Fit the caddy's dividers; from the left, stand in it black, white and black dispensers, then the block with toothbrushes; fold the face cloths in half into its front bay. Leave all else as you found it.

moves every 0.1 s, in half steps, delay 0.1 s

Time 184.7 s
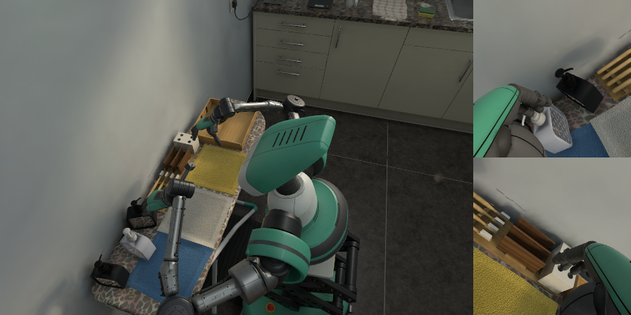C550 R459744481500600500405500531096t515488623i521606624m504606625r487607622l472604602e555726508 L431730385501600500595499470096t515512623i521394624m504394625r487393622l472396602e455709296

hold
R496500499t500503501i500498501m500499500r500497500l500498501
R489502497t500513503i500493502m500496500r500494500l500496502
R480506498t500505501i500496501m500495500r500495500l500497502
R472508499t500504500i500495500m500495500r500495500
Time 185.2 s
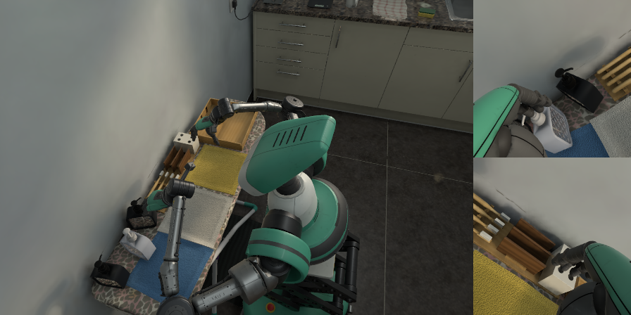C550 R457745481500600500405500530090t515497625i521600626m504603625r488601622l472601604e552728508 L431730385501600500595499470096t515512623i521394624m504394625r487393622l472396602e455709296

R465508497t500501499i500496500m500491500r500495500l500495502
R461508496t500504500i500496500m500495500r500495500l501493504
R459510497t500509500i500492500m500491500r500491500l501493503
R459510497t500508500i500492500r500494500
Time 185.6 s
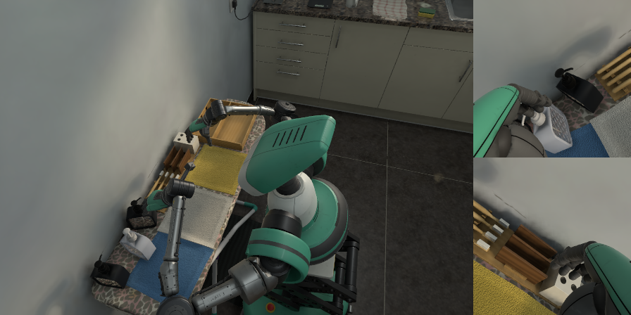C550 R449747481501600500405501530080t515500625i521595626m504595625r488595622l473595607e543733506 L431730385501600500595499470096t515512623i521394624m504394625r487393622l472396602e455709296

R461510496501502502500t500511501i500495501m500496500r500495500l500497501
R461510496t500501500i500499500m500498500l500492502
R461512496t500504500i500495500m500494500r500493500l500488501
R463514497t500507499i500492499m500488500r500488500l500486501
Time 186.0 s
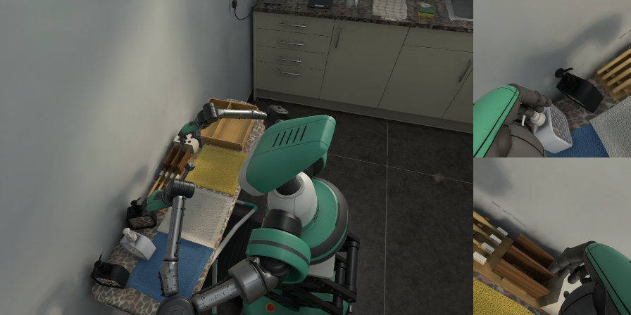C550 R442749480500600500405500531068t515507625i521589626m504590625r488590622l473588609e537736504 L431730385501600500595499470096t515512623i521394624m504394625r487393622l472396602e455709296

R468518498t500509499i500491499m500488500r500488500l500488500
R470522499t500510500i500489500m500488500r500488500l500495500
R472526499t500510500i500488500m500488500r500488500l500496500
R477530499t500510500i500488500m500495500r500495500l500495500
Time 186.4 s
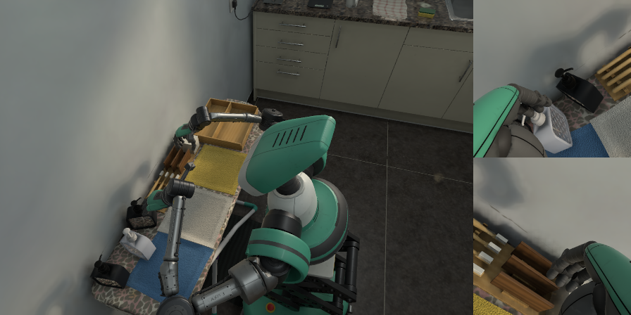C550 R435753480500600500405500531045t515517624i521577625m504576625r488575622l473575609e531738502 L431730385501600500595499470096t515512623i521394624m504394625r487393622l472396602e455709296

R480532498t500510500i500494500m500495500r500495500
R483532499t500503500i500495500m500495500r500495500l500495500
R487528500t500503500i500495500l500496500
R490522501t500502500i500498500m500499500
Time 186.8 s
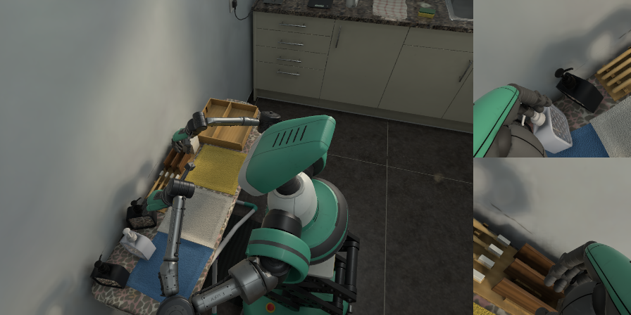C550 R431760480500600500405500531027t515526624i521568625m504568625r488567622l472569609e529740500 L431730385501600500595499470096t515512623i521394624m504394625r487393622l472396602e455709296

R494512502t501514497i500494499m500497499
Rt500502500i500499500m500498500
Rt500507498i500495499m500497499
Rt499495501i500501500m500499500
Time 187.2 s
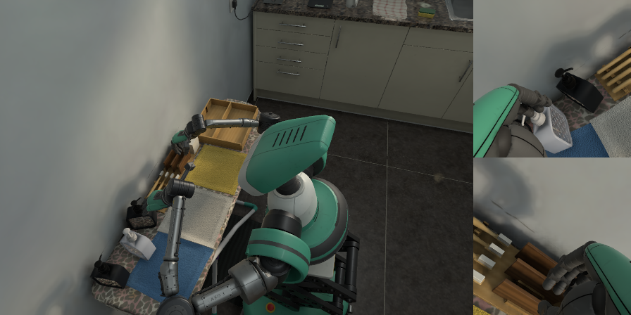C550 R430763480500600500405500531016t516533623i521563625m504565625r488565622l472567609e529741500 L431730385501600500595499470096t515512623i521394624m504394625r487393622l472396602e455709296

hold
hold
R500504500
R499512498
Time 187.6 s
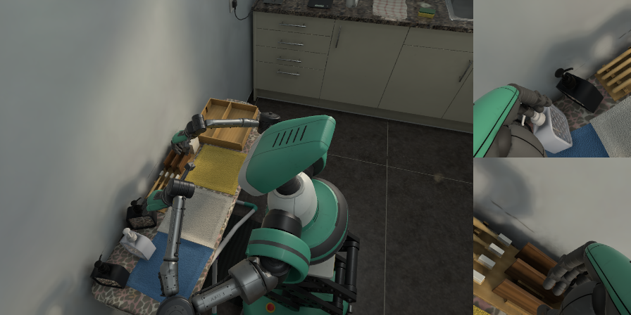C550 R430762480500600500405500531019t515530624i521564625m504564625r488565622l472567609e529741500 L431730385501600500595499470096t515512623i521394624m504394625r487393622l472396602e455709296

R499520498
R500524500
R500528500
R500530500500502500500
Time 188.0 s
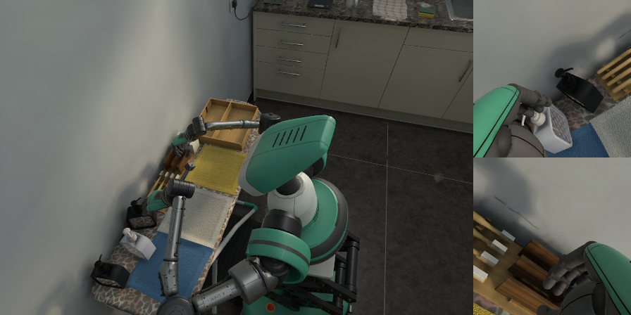C550 R430767480500600500405500531020t515530624i521564625m504564625r488565622l472567609e530742500 L431730385501600500595499470096t515512623i521394624m504394625r487393622l472396602e455709296

R500528500
R500526500e505514496
R502520499e505512496
R499514498
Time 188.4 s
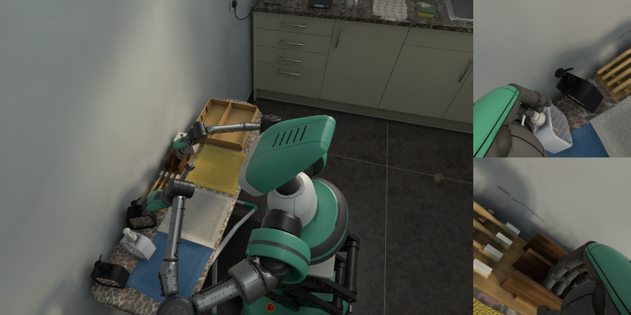C550 R430773480500600500405500532020t515530624i521564625m504564625r488565622l472567609e531744499 L431730385501600500595499470096t515512623i521394624m504394625r487393622l472396602e455709296

R499506498
hold
hold
Rt500502500i500499500m500498500r500497500l500497500
Rt500504500i500496500m500496500r500495500l500495500
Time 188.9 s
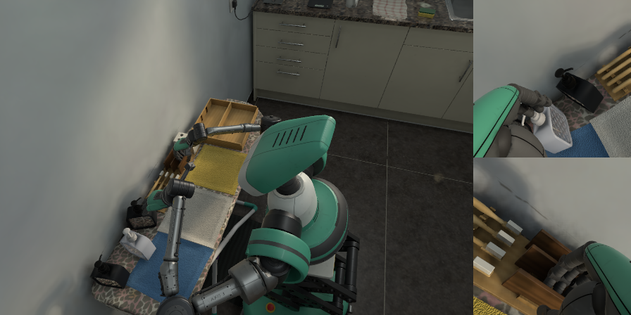C550 R430774480500600500405500532019t515530624i521564625m504564625r488565622l472567609e531745499 L431730385501600500595499470096t515512623i521394624m504394625r487393622l472396602e455709296

Rm500496500r500495500l500495500
Rt500504500i500496500m500496500r500495500l500495500
Rt500504500i500496500m500496500r500495500l500495500
Ri500496500m500496500r500495500l500495500
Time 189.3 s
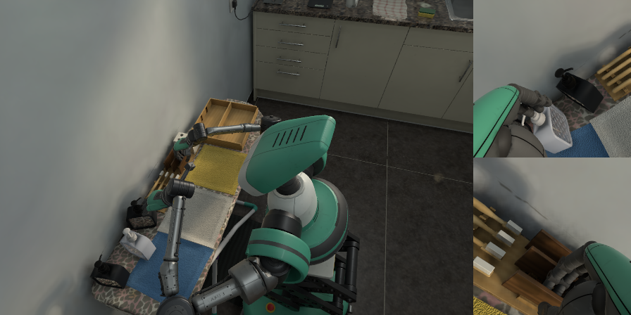C550 R430774480500600500405500532009t515535624i521559625m504559625r488558622l472560609e531745499 L431730385501600500595499470096t515512623i521394624m504394625r487393622l472396602e455709296

Rt500504500i500496500m500496500r500495500l500495500
Rt500504500i500496500m500495500r500495500l500495500
Rt500499500i500496500m500495500r500496500
Rt500501500i500499500m500500499r500499499l500497500
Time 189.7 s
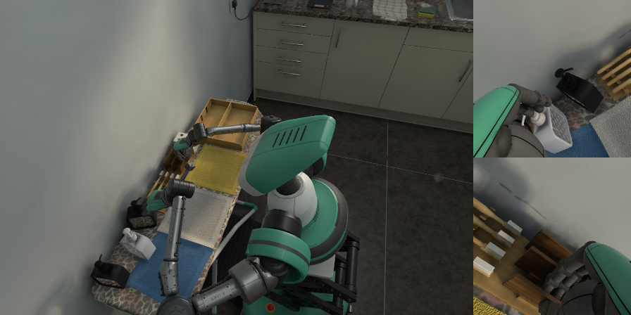C550 R429774480500600500405500532004t515536625i521555626m504554626r487553622l472554609e531745499 L431730385501600500595499470096t515512623i521394624m504394625r487393622l472396602e455709296

Rt501513496i500496498m500499499r500497499
Rt503525491i499492496m500497498
Rt504530486i499487494m500493497r501496498
Rt503527487r501494497
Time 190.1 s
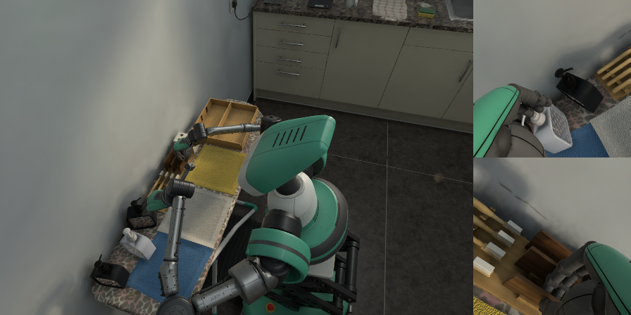C550 R429774480500600500405500532001t515538624i521554625m504555625r487554623l472552609e531745499 L431730385501600500595499470096t515512623i521394624m504394625r487393622l472396602e455709296

Rt503527488i499486494m501492496l501498499
Rr501495498
L502498499
R502498499
R502488499
R503474501
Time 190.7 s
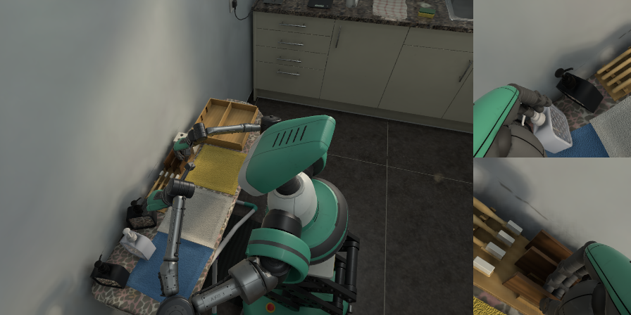C550 R429774480500600500405500532001t515539624i520554625m504555625r488554622l472551609e531745499 L431730385501600500595499470096t515512623i521394624m504394625r487393622l472396602e455709296

R503454501
R504444505
R508438512500506500500i500484493
R513438521500512500500
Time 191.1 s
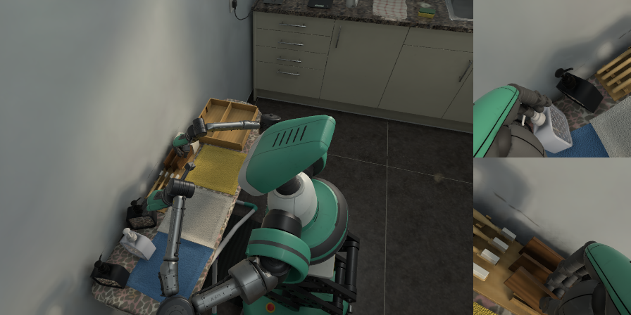C550 R430766480500600500405500532000t516540624i520556625m504554625r488552621l473551609e530743499 L431730385501600500595499470096t515512623i521394624m504394625r487393622l472396602e455709296

R515440527500516500500
R516446530500516500500
R519460538499520498500
R521474546499526498500
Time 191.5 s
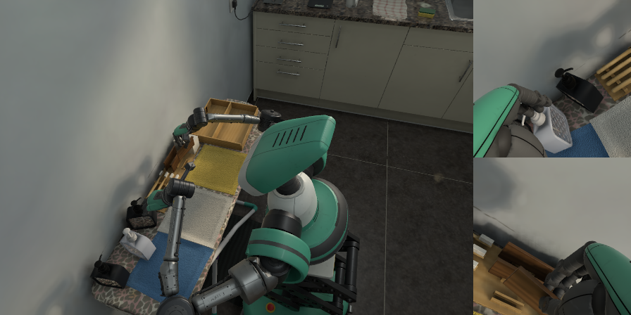C550 R433754485499600500409499541000t516540624i521556625m504554625r488552621l473551609e530738501 L431730385501600500595499470096t515512623i521394624m504394625r487393622l472396602e455709296

R521488552500530500500
R520496554500532500500e512498504
R521500556500534500500t501525488i498483492
R520500554500534500500
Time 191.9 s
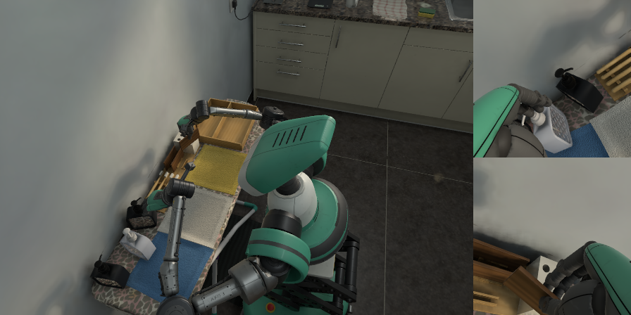C550 R438751497500600499421500561000t516540624i521556625m504554625r488552621l473551609e533736503 L431730385501600500595499470096t515512623i521394624m504394625r487393622l472396602e455709296

R520498554502532499500
R521498556502532499500i502481492r500499500
R521500556500532500500
R521500556500532500500
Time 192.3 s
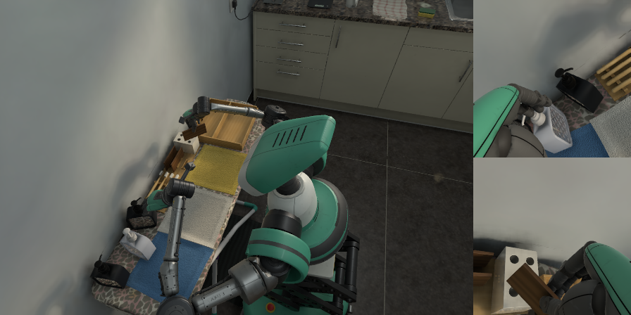C550 R441751507500600500436500576000t516541624i516556625m504554625r488550621l473551609e535735504 L431730385501600500595499470096t515512623i521394624m504394625r487393622l472396602e455709296

R521500556500532500500t500524489i504480492
R521498556500532500500
R520498554501534497500
R520498554501534497500e499484504
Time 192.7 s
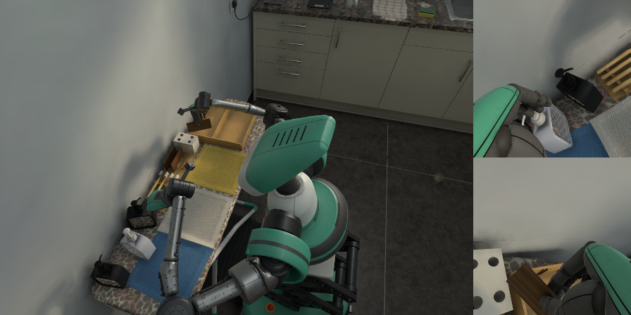C550 R446751519499600500455500589000t515540624i516556625m504554625r488550621l473551609e537733505 L431730385501600500595499470096t515512623i521394624m504394625r487393622l472396602e455709296

R520500554500532500500e502480506
R521500556500532500500e504480505
R521500558500532500500e501482504
R520502561502530499500t500524489i503479491
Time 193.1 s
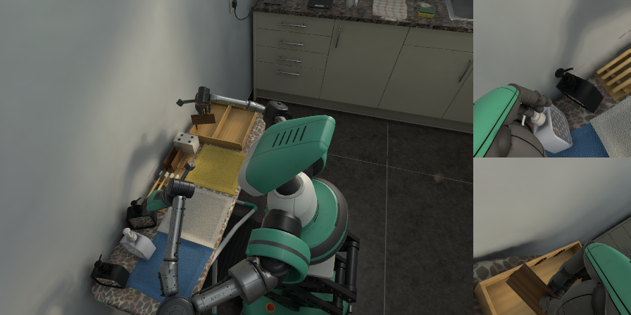C550 R450751531500600500478500597000t515540624i516556625m504554625r488551621l473551609e537730506 L431730385501600500595499470096t515512623i521394624m504394625r487393622l472396602e455709296

R521504563502528499500e499486503
R519506563500526500500e496486501
R519504565500526500500t499525488i498485493e494488500
R521506565500526500500i498487494m500493497r500496498
